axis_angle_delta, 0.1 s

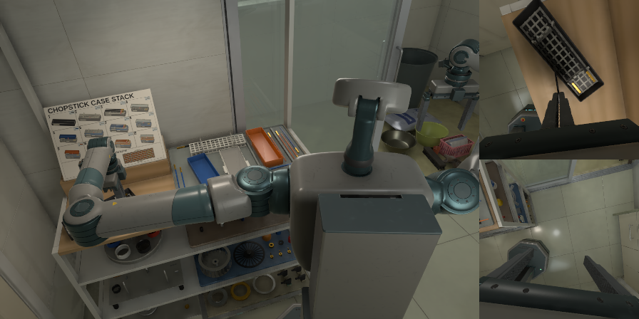R 469 -377 278, 0 0 -100, 0 -100 0, 128. L 287 761 71, 0 -1 -100, 98 22 0, 4. Base. Camera -570 186 951, 78 11 -61, 8 -99 -7

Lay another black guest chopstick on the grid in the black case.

right position: 0.0 0.0 0.0; rotation: 0.06 -1.00 0.07 0.1
left position: -1.0 8.3 -0.1; rotation: 0.05 0.01 1.00 18.8; gripper: 0.0
base: 0.0 0.0 0.0
